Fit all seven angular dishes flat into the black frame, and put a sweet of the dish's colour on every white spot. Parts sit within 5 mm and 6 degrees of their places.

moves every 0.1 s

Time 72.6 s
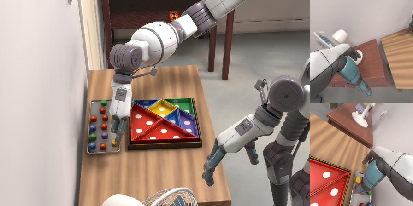C538 R473765552489599508483506402063t522502653i522616655m508554593e546718663 L553724465500600500591500541119t521513652i530370654m506370654e686689442

R487503501499502501500t500510500i500490500
R484503501499502502500t500511500i500490500
R481503500498503502500t500511500i500490500
R480504500497503503500t500510500i500490500
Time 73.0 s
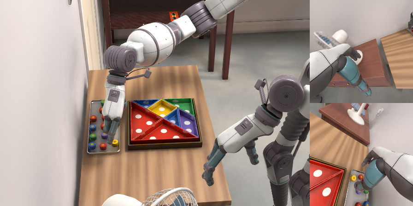C538 R466767552488599506480504402043t522515653i522603655m508554593e545717661 L553724465500600500591500541119t521513652i530370654m506370654e686689442

R478504500497504503500t500509500i500490500
R478505500497504503500t500509500i500489500
R478505499497504503500t500509500i501489500
R480506500498504503500t500509500i501489500
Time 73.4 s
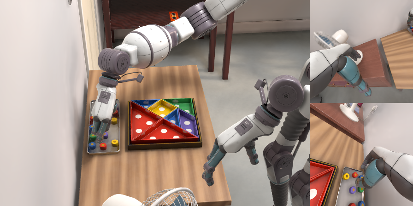C538 R456769551484599503474499403025t522526654i522589655m508554593e545717659 L553724465500600500591500541119t521513652i530370654m506370654e686689442

R482506500498504503500t500508500i501495500
R484507500498503503500t500503500i500496500
R487508500499502502500t500499500i500499500
R490507500t500503499i500494499m500500499
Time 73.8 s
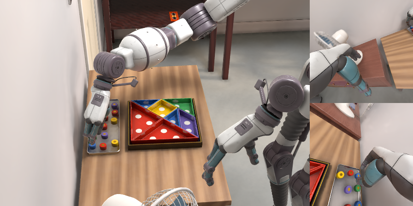C538 R450772551482598502470496405019t521530654i523584655m508554593e544717656 L553724465500600500591500541119t521513652i530370654m506370654e686689442

R493506500499501501500t500502500i500498500m500501500
R496506501t500503499i500497499
R498505501t500507499i501494499m500500497
Rt500501500i500501500m501500500
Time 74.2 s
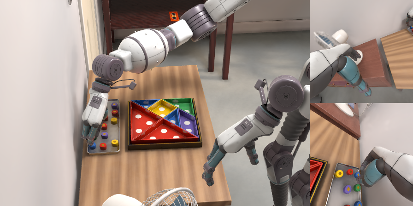C538 R448774551481598501470495405010t522536652i524578654m508554591e544717654 L553724465500600500591500541119t521513652i530370654m506370654e686689442

R500501500t500498501m500500501
hold
hold
R500503499
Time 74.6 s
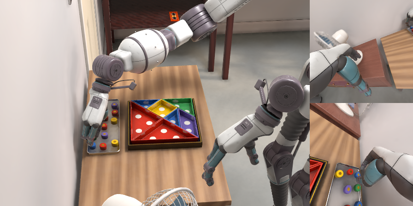C538 R448774551481598501470495405015t522533654i523582654m508555593e544717654 L553724465500600500591500541119t521513652i530370654m506370654e686689442

R499506499
R499510499
R500512499
R501511499
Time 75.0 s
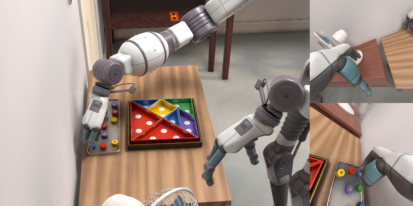C538 R448778551481598501470495405015t522533654i523582654m508555593e545718653 L553724465500600500591500541119t521513652i530370654m506370654e686689442

R500509499500500501500
hold
hold
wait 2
Rt500503500
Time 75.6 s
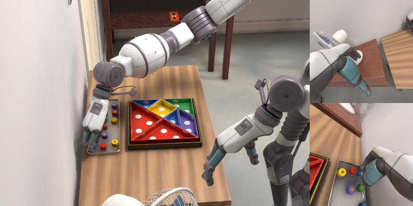C538 R448780551480598501470495405015t522533654i523582654m508555593e545718652 L553724465500600500591500541119t521513652i530370654m506370654e686689442

Rt500506500i500497501
Rt500506500
Rt500506500i501495500
Rt500505500i501493500
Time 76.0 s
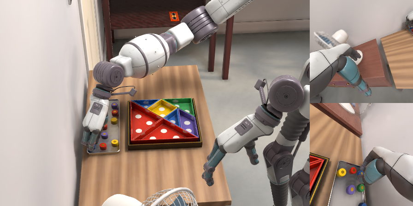C538 R448780551480598501470495405007t522539654i524579655m508555593e545718652 L553724465500600500591500541119t521513652i530370654m506370654e686689442

Rt500501499i500497499
Rt500503498i500495498m500500497
R500495501t500504498m500499496
R501488501t501507499i501495499m500500496
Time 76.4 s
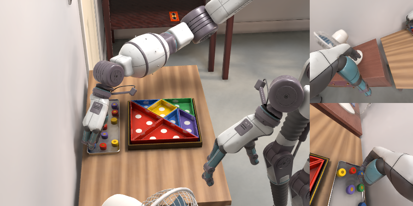C538 R448779551480598501470495405006t521539653i523577655m508554590e545718653 L553724465500600500591500541119t521513652i530370654m506370654e686689442

R504479502m500500496
R510476504500499499500
R523479510500498499500
R537485517500497500500
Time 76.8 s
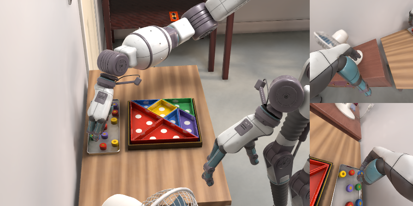C538 R455770554480598501472495404006t522540654i524578655m508555587e546718659 L553724465500600500591500541119t521513652i530370654m506370654e686689442

R549493523500495500500i500493499m500500498
R555496526500493499500
R558499526500492499500t501506498i501493498m500500497
R559501526500492499500
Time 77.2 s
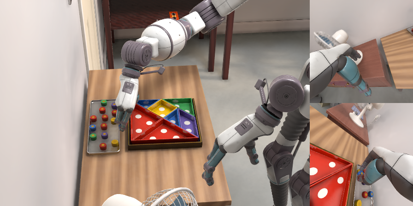C538 R478768564479598499481495402006t522540653i523577655m509555584e555722679 L553724465500600500591500541119t521513652i530370654m506370654e686689442

R559502526500491499500
R558501526500491499500
R558501526500492498500
R557502526500493498500
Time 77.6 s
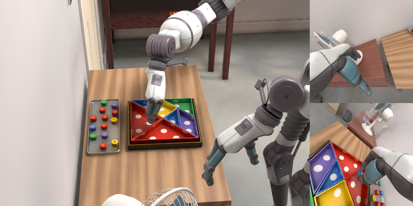C538 R503768575480598496492495400006t522540653i524577655m509555583e566721699 L553724465500600500591500541119t521513652i530370654m506370654e686689442

R551503523500494499500
R542503519500496499500
R530505513
R519505508500499499500
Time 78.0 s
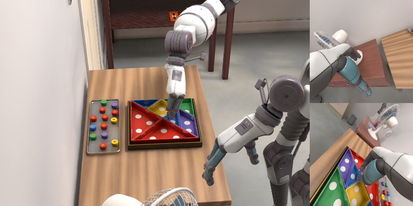C538 R519769582480598495497495400006t522540653i524577655m509555583e574718712 L554724465500600500591500541119t521513652i530370654m506370654e686689442

R509504504
hold
hold
hold
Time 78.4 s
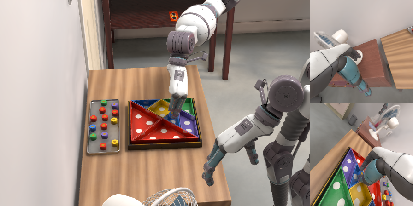C538 R520770583481598495497495400006t522540653i524577655m509555583e575718713 L553724465500600500591500541119t521513652i530370654m506370654e686689442

R501502500
R501504500
R501507500501499499500
R500508500
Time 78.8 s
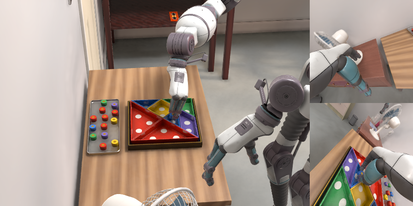C538 R520772583482598496498495400006t522540653i524577655m509555583e575718713 L553724465500600500591500541119t521513652i530370654m506370654e686689442

R500509500
R500510500
R500508500
R500505500
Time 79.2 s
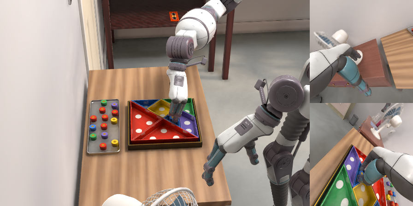C538 R520775583482598496498496400006t522540653i524577655m509555583e576719712 L553724465500600500591500541119t521513652i530370654m506370654e686689442

hold
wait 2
Rt500503499i500497499
Rt501500500i500499500
Rt500499500i500501500
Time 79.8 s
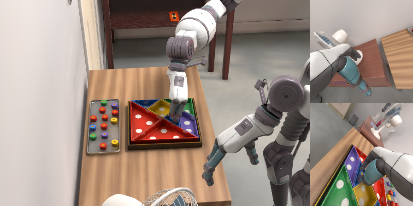C538 R520776583482598496498495400007t522538653i523578655m509555583e576719712 L553724465500600500591500541119t521513652i530370654m506370654e686689442

hold
Rt500499500i500501500
Rt500499500i500502500
Rt500496500i499505500
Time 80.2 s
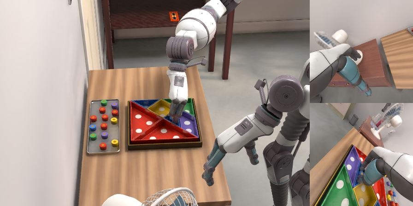C538 R520776583482598496498495400009t522537653i524579655m509555583e576719712 L553724465500600500591500541119t521513652i530370654m506370654e686689442

Rt500495500i499505500
Ri499505500
Ri499505500
hold
Rt499496500
R500499500i499505501
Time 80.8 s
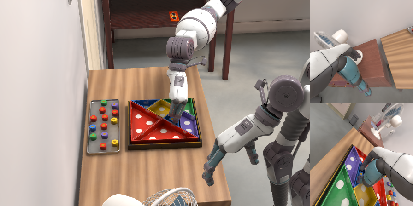C538 R520776583482598496498496400013t522535653i523581654m509555583e576719712 L553724465500600500591500541119t521513652i530370654m506370654e686689442

R500498500t499498500m500500510
R500497500t500504500i500499500m500500508
R500496500i500497500m500500502
R500492500m500500496
